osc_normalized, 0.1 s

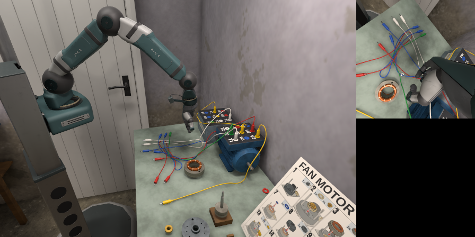R 437 -406 142, -25 -57 -78, 44 65 -62, 12, tips 17 28 106, 18 66 107, 6 44 74. Base. Camera -112 -967 657, 56 67 -49, 75 -66 -3

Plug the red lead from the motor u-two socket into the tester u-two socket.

[-0.037, 0.036, -0.031, 0.080, 0.077, 0.043, 0.74, 0.000, 0.000, 0.000, 0.000, 0.000, 0.000, 0.000, 0.000, 0.000, 0.000, 0.000, 0.000]
